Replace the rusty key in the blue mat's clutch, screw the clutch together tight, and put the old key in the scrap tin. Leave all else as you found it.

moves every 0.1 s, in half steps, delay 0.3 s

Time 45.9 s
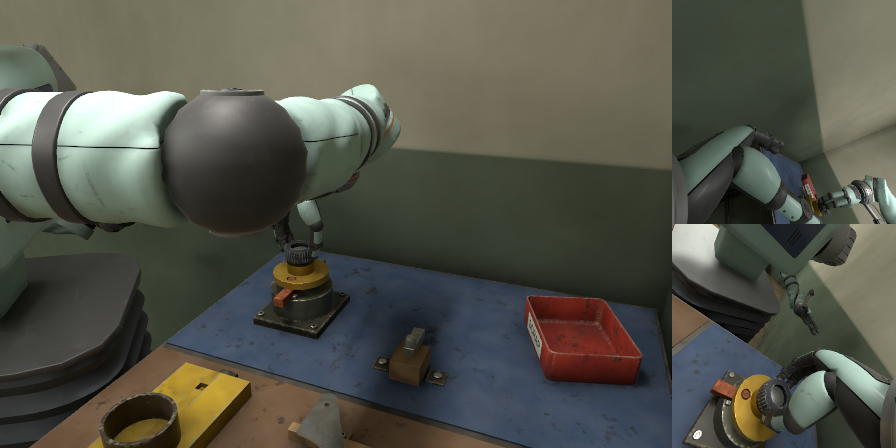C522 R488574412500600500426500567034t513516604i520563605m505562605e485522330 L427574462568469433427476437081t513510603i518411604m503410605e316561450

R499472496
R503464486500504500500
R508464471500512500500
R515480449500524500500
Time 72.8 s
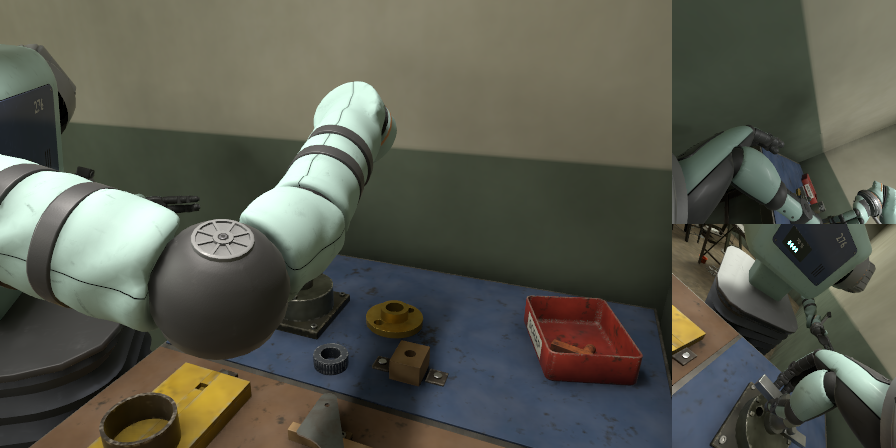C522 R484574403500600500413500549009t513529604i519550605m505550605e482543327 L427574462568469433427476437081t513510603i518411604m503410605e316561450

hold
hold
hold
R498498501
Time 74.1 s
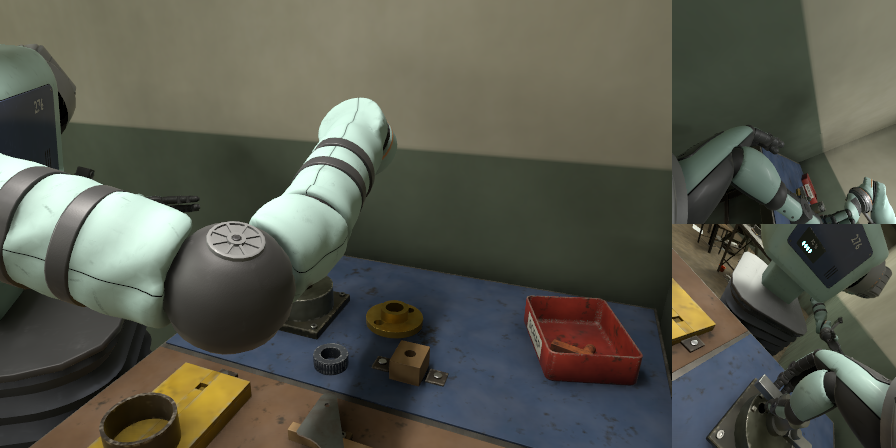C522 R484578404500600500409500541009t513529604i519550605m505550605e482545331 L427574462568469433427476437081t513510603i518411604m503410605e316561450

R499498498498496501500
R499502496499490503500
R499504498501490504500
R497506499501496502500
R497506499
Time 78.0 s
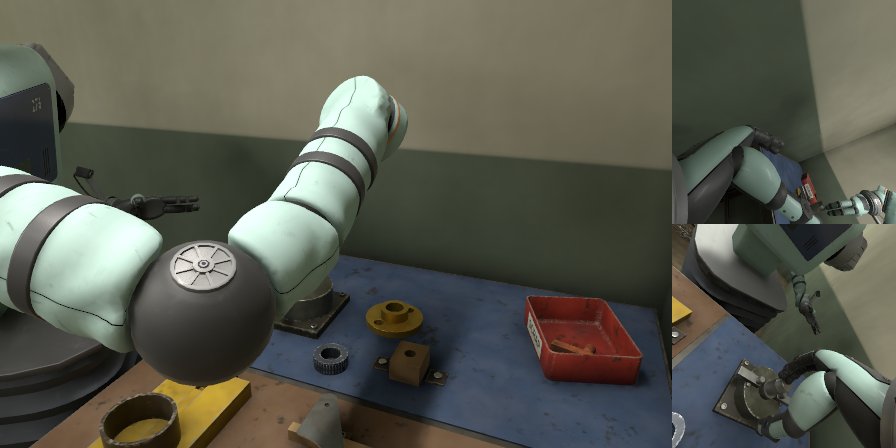C522 R494572403510599508428502569053t512507605i520572605m506573605e479545323 L427574462568469433427476437081t513510603i518411604m503410605e316561450

R540504498510532492500
R539512496510532492500
R537518497512530491500
R533528498512526491500
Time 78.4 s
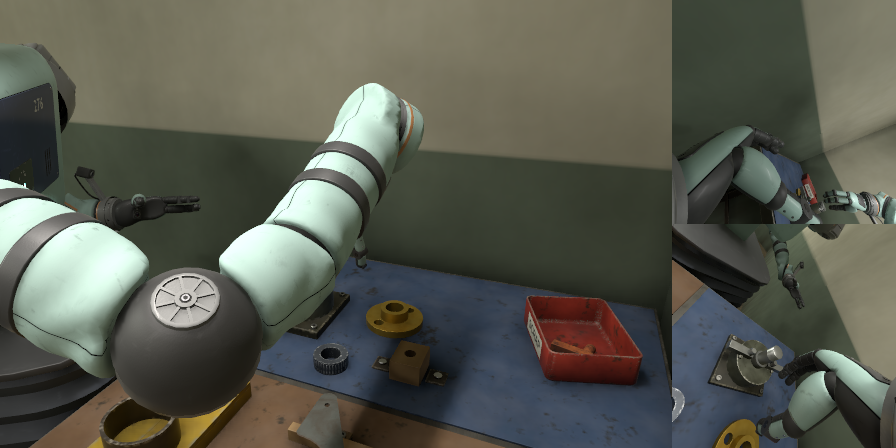C522 R504572403518598512446500584053t512507605i520572605m505573605e477548319 L427574462568469433427476437081t513510603i518411604m503410605e316561450

R530536499510522492500
R521532499507516495500
R512524498504510499500
R504512499502506499500
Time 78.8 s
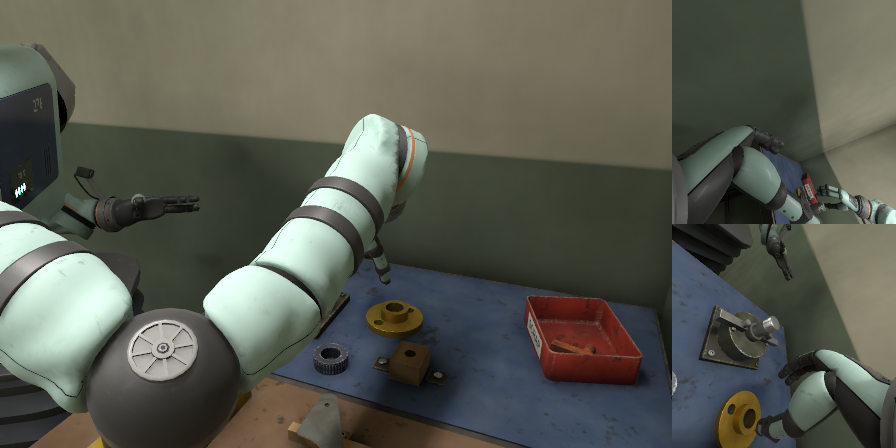C522 R513578402526595515465495594053t512507605i520572605m505573605e474554317 L427574462568469433427476437081t513510603i518411604m503410605e316561450

hold
hold
hold
R498498501
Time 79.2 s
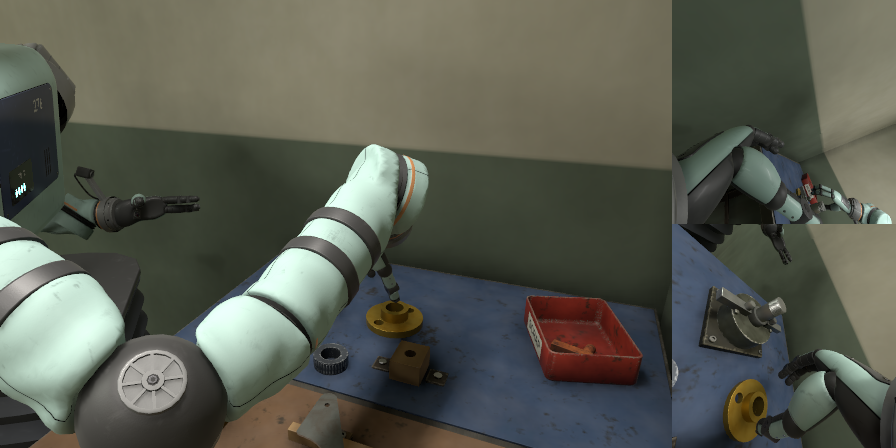C522 R515583402528595516472493596053t512507605i520572605m505573605e471559316 L427574462568469433427476437081t513510603i518411604m503410605e316561450

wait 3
R501500502499500503500
R503504503496502508500
R506510504492504514500
R509514507490504519500
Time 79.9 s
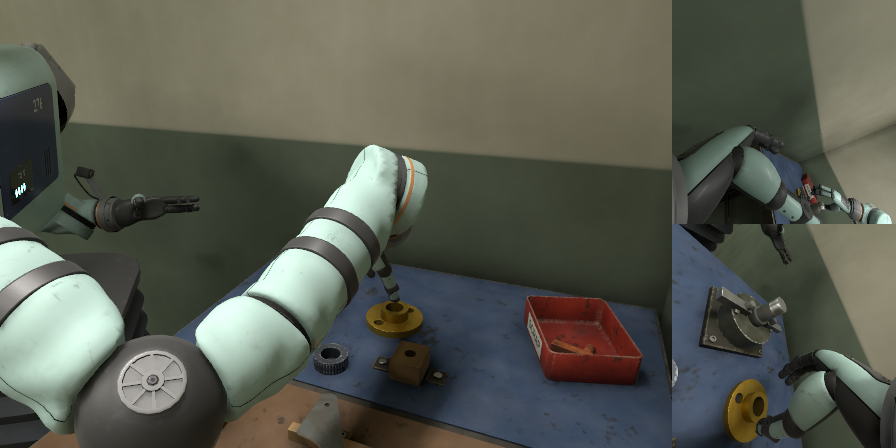C522 R516583402528595515472493596053t512507605i520572605m505573605e471559317 L427574462568469433427476437081t513510603i518411604m503410605e316561450

R512516508487504522500
R512520508488504524500
R511518507489504521500
R508516504490504519500t500504500i500498500m500497500
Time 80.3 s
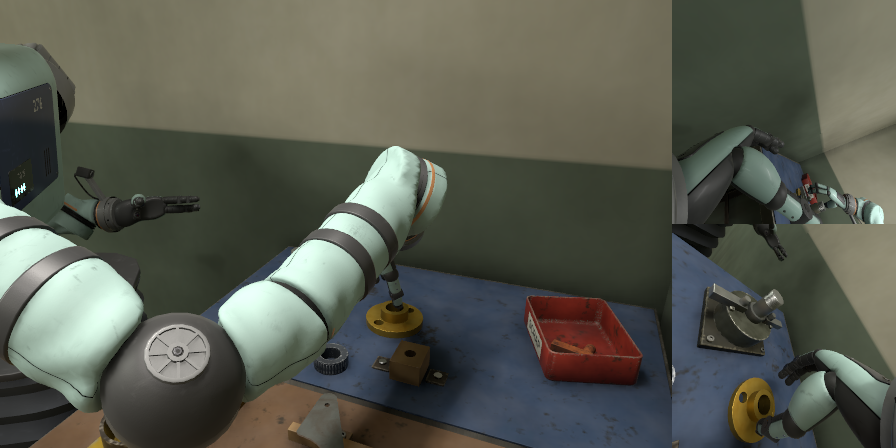C522 R517586403517598509475495597053t512507605i520572605m505573605e474557320 L427574462568469433427476437081t513510603i518411604m503410605e316561450

R503514503493504511500t500509500i500492500m500492500
R501514502497502503500t500513500i500489500m500488500
R500514500t500512500i500488500m500488500
R500512500500500500500t500511500i500488500m500488500
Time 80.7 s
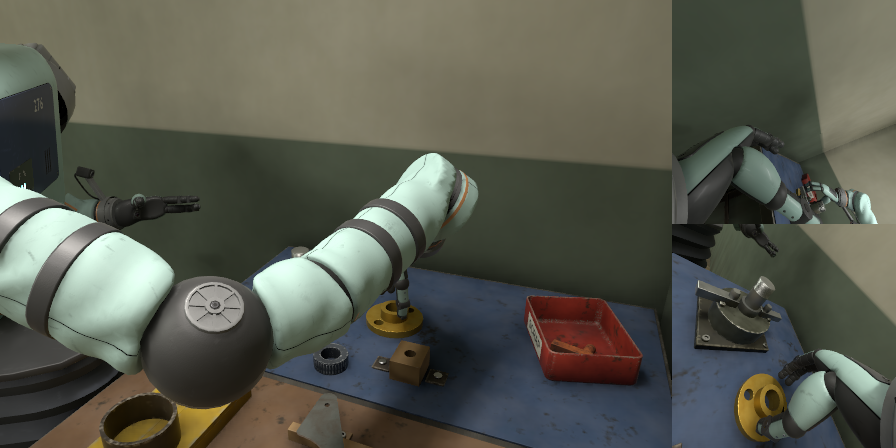C522 R519591404501600501478499598050t512508605i520571605m505571605e477554328 L427574462568469433427476437081t513510603i518411604m503410605e316561450

R498508501t501503499i500499499m500499499
R498506501t502512497i499496498m500497498
Rt503522493i499492497m500493496
Rt503524493i499490498m500491497
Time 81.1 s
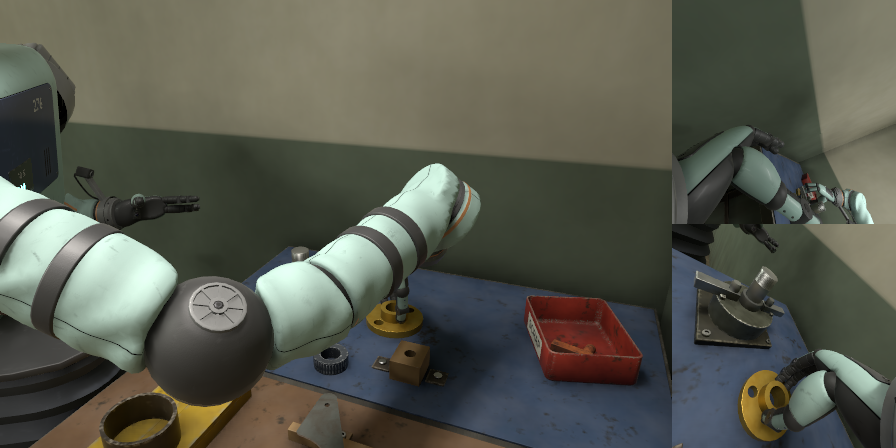C522 R520594404500600500479500598032t512516605i520561606m505560606e477555330 L427574462568469433427476437081t513510603i518411604m503410605e316561450

Rt502524493i499488498m500489497
hold
R497498499i498487497
R497486499
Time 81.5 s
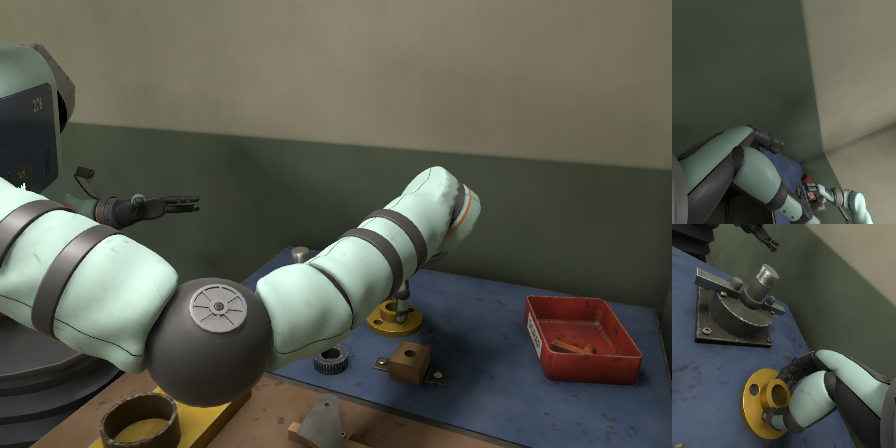C522 R520594404500600500479500598030t513518604i520562605m505561604e477555330 L427574462568469433427476437081t513510603i518411604m503410605e316561450

R499470498
R498444501
R496424501
R494404500
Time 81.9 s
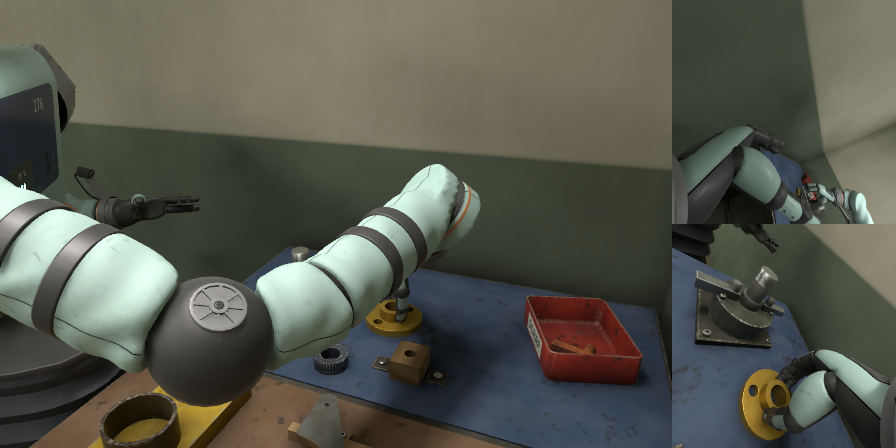C522 R520593404500600500479500598030t512518604i520561605m506561605e477555330 L428574462568469433427475437081t513510603i518411604m503410605e316561450

R488396502500498500500
R474412505500492500500
R459436509501482502500
R449458511501472502500
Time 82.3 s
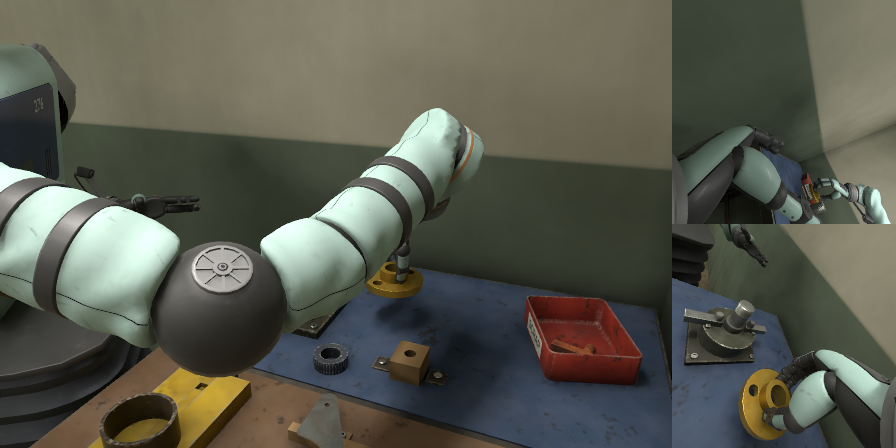C522 R519576404501600500479500598030t512518604i520561605m506561605e480547328 L427574462568469433427476437081t513510603i518411604m503410605e316561450

R443476513500466500500
R437488515500464500500
R432494517500464500500
R429498516500464500500
